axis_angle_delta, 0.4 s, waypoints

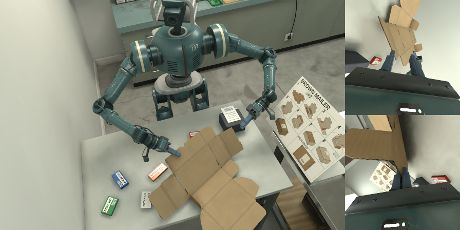R 522 -156 172, 34 73 -59, -60 -31 -73, 3. L 453 208 169, 39 -83 -41, 36 -27 89, 40. Base. Camera 1217 -277 1284, -64 11 -76, 25 96 -8

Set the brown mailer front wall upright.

right position: 0.0 0.0 0.0; rotation: 0.62 -0.78 -0.08 0.2; gripper: 0.0
left position: 0.1 -0.7 -3.0; rotation: -0.39 0.91 0.10 26.1
base: 0.0 0.0 0.0
